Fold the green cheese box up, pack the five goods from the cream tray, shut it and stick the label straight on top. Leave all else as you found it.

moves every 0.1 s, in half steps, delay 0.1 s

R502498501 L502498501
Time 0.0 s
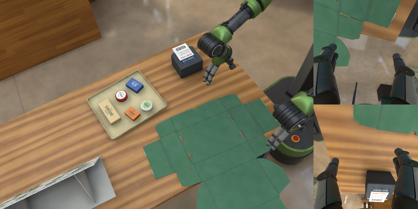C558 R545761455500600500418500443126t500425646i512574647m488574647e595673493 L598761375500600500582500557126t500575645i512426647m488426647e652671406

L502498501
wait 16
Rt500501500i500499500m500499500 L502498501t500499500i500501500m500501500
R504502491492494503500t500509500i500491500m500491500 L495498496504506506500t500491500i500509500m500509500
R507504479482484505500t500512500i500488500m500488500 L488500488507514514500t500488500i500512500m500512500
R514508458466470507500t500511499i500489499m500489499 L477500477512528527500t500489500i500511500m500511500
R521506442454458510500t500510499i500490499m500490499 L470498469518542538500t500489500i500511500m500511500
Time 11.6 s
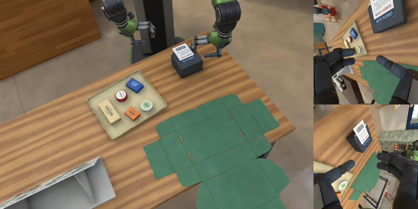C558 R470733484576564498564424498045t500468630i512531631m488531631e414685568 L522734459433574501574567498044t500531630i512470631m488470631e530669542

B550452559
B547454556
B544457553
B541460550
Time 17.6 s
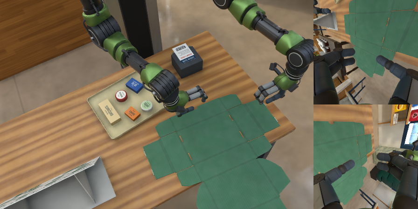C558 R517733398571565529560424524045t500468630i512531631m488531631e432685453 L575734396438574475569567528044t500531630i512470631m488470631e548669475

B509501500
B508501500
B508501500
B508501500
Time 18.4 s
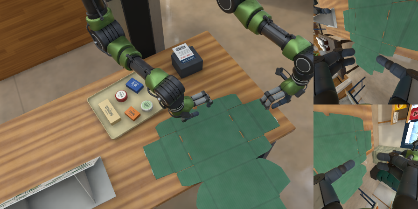C558 R521733392571565529560424524045t500468630i512531631m488531631e436685447 L579734390438574475569567528044t500531630i512470631m488470631e552669470

hold
B502500500
hold
hold
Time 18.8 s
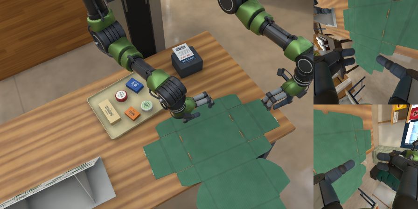C558 R522733391571565529560424524045t500468630i512531631m488531631e437685446 L580734389438574474568567528044t500531630i512470631m488470631e552669469

hold
hold
hold
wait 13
B503499500
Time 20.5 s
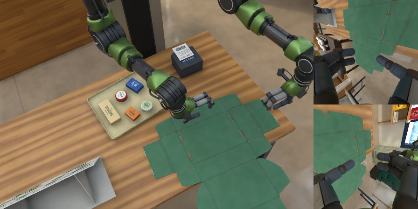C558 R522733391571565529560424524045t500468630i512531631m488531631e437685446 L580734389438574474569567528044t500531630i512470631m488470631e553669469

B510496500
B519492501
B521491501
B514494500
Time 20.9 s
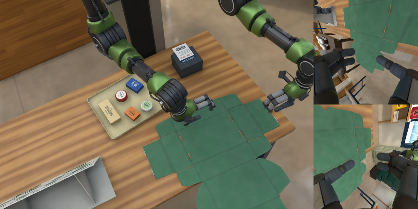C558 R523733387571565529560424525045t500468630i512531631m488531631e438684441 L581733385438574474568567528044t500531630i512470631m488470631e553669464

hold
hold
hold
hold
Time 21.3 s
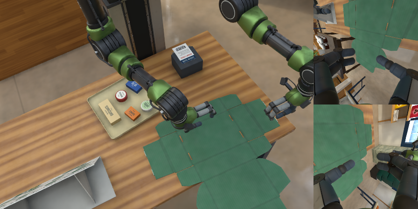C558 R522733383571564529560423524045t500468630i512531631m488531631e437685438 L580734381438574475569567529044t500531630i512470631m488470631e553670461

hold
hold
hold
hold
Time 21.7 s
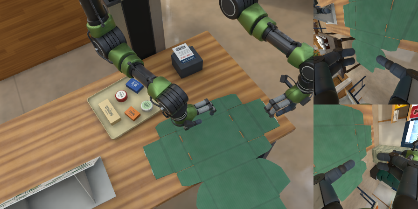C558 R523733383571565529560424524045t500468630i512531631m488531631e438684438 L581734381438574474568567528044t500531630i512470631m488470631e553669461

hold
hold
hold
hold
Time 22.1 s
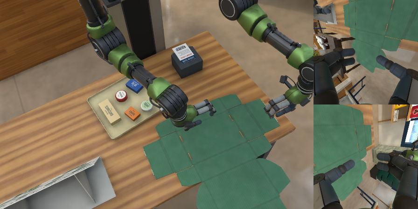C558 R522733383571565529560424525045t500468630i512531631m488531631e438685438 L581734381438574474569567528044t500531630i512470631m488470631e553670461

hold
R498504499 L498504499
R497516501e501516498 L497516501e501514498
R497530503e501534498 L497530503e501532498
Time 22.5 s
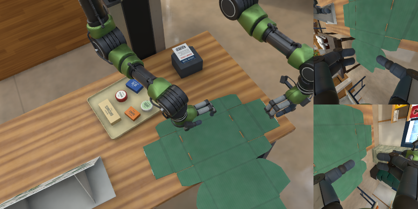C558 R523734383571565529560424524045t500468630i512531631m488531631e438685438 L581734381438574474568567528044t500531630i512470631m488470631e553669461

R498548504e502548496 L496548505e502548496
R499560502e503554497 L498560504e504550495
R499564502e503554497 L499564502e504550495
R497560501e502554496 L500560500e504550495
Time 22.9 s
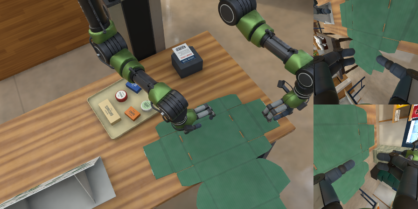C558 R522742383571565529560424525045t500468630i512531631m488531631e438691438 L581743382438574474568567528044t500531630i512470631m488470631e553676461

R497554501e502554496 L500554500e502552496
R497554501e502554496 L497552501e502552496
R499552502e503554497 L497550503e501552498
R499554502e503554497 L497552503e502552496
